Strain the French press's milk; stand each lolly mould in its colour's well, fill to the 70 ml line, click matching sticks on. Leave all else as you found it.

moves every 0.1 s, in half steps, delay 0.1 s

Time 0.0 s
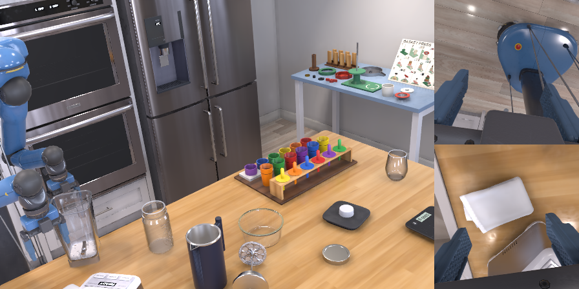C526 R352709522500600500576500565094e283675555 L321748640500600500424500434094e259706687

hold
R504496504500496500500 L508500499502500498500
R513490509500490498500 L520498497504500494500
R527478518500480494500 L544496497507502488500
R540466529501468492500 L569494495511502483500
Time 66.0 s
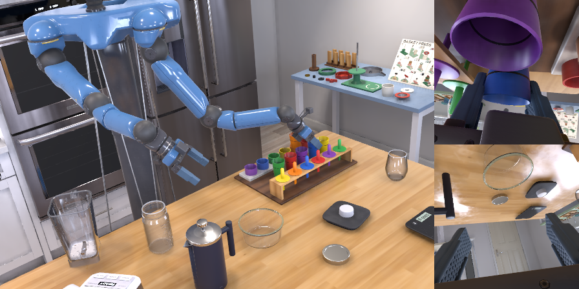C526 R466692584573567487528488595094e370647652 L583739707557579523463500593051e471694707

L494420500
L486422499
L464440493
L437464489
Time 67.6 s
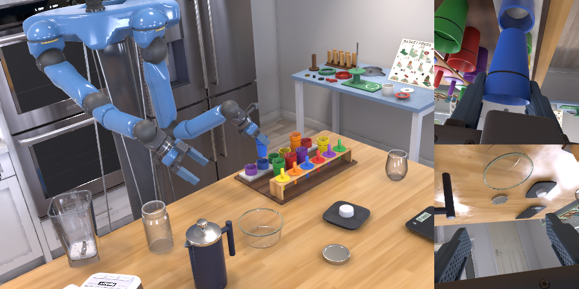C526 R465692584573567487528488595094e370647652 L526726698557579523463500593051e424709714

hold
hold
hold
hold
hold
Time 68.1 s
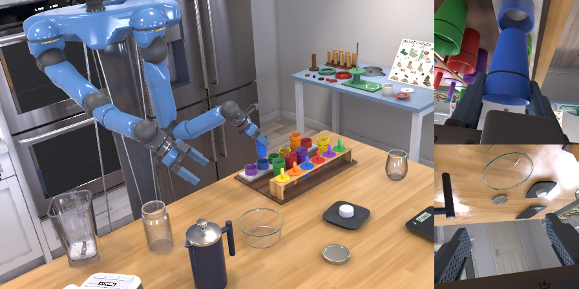C526 R466692584573567487528488595094e370647652 L526726698557579523463500593051e424709714

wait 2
L498508500
L496520500
L494534500
L496544500
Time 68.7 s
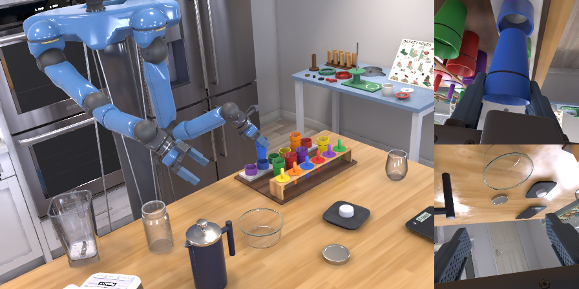C526 R466692584573567487528488595094e370647652 L526728698557579523463500593051e423709715

L498546500
L500538500
L498526500
L498514500498500502517
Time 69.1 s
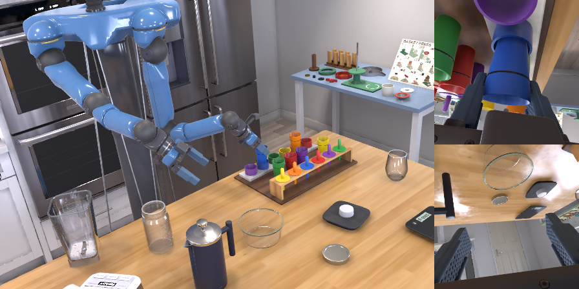C526 R466692584573567487528488595094e370647652 L525737698558578523463500593051e420709716

hold
L496500498500500502500
hold
hold
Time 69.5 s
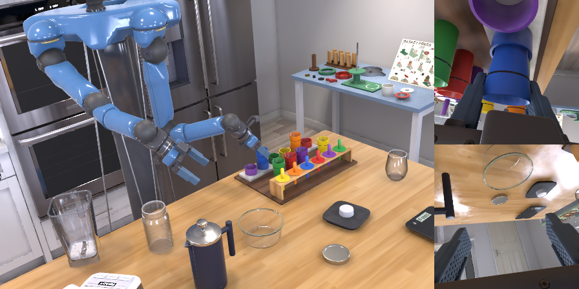C526 R466692584573567487528488595094e370647652 L525739698557579523463500593064e420709716

hold
hold
hold
hold
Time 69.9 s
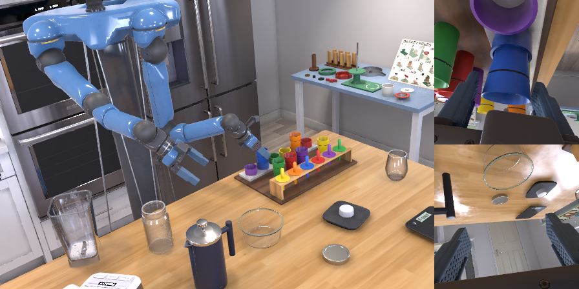C526 R466692584573567487528488595094e370647652 L525739698557579523463500593068e420709716

L500486500
L500470500
L504452496
L511444487
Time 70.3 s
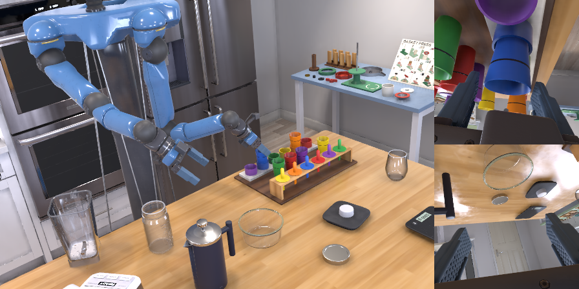C526 R466692584573567487528488595094e370647652 L525735698557579523463500593068e421709716

L529456466
L546478445
L557498430
L560508426
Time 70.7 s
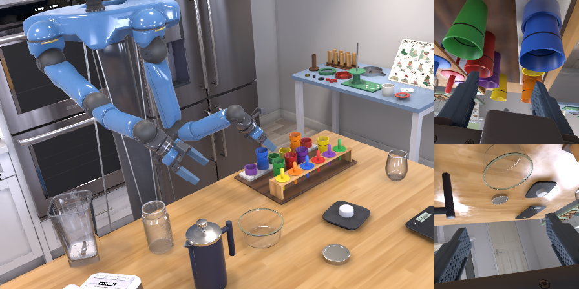C526 R465691584573567486528488595094e370647652 L533727689557579523463500593068e431708711

L546508441
L527504464
L511502485
hold
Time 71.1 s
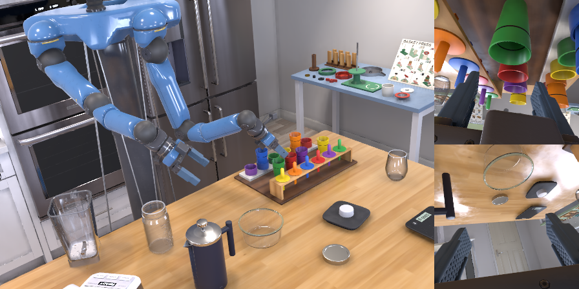C526 R466692584573567487528488595094e370647652 L542729677557579523463499593068e442705703

hold
hold
L500514500
L500534500
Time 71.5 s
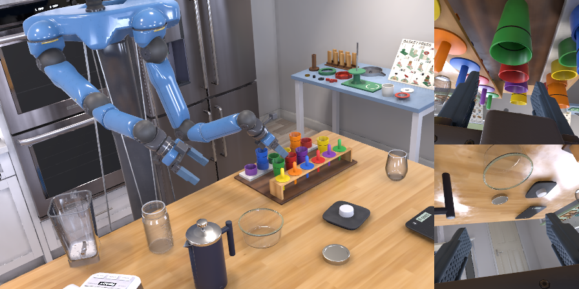C526 R465692584573567487528488595094e370647652 L541729677557579523463500593068e442705703

L500550500
L500558500498500498500
L498546502
L498528502
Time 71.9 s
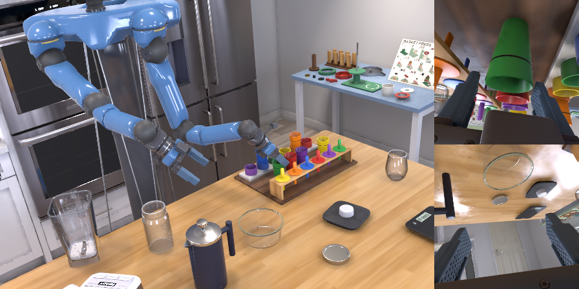C526 R466692584573567487528488595094e370647652 L542741677557579523463500593068e440706704

L500512500
hold
hold
L500498500500502500476
hold
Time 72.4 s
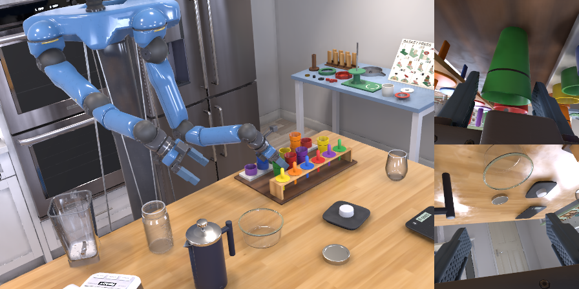C526 R466692584573567487528488595094e370647652 L542743677558579522463501593068e440706705

hold
hold
hold
hold
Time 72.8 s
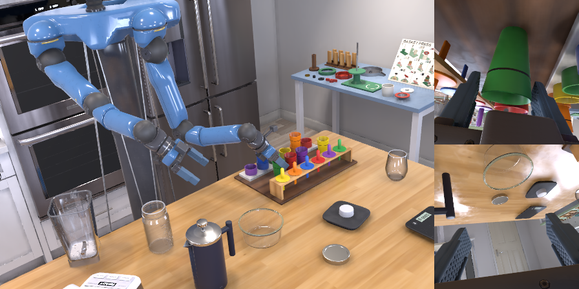C526 R466692584573567487528488595094e370647652 L542743677558579522464501593058e439706705

hold
hold
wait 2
L498488502
L498476506
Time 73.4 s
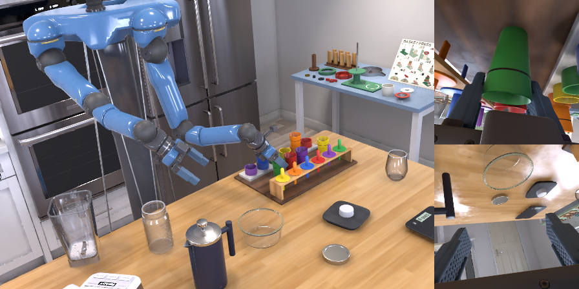C526 R466692584573567487528488595094e370647652 L541742677558579522464501593054e439706705

L498462524500498500500
L497454546
L495454572
L493460592502500502500
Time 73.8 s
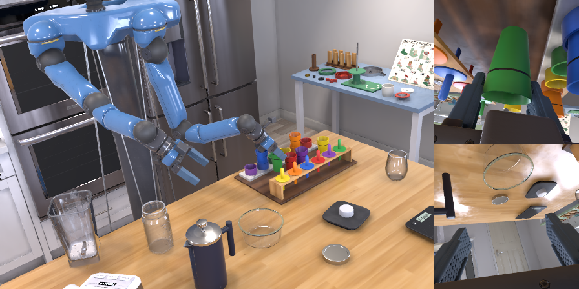C526 R466692584573567487528488595094e370647652 L541733687558579522463501593054e437707708

L493466598
L493470590
L495478568
L497486542
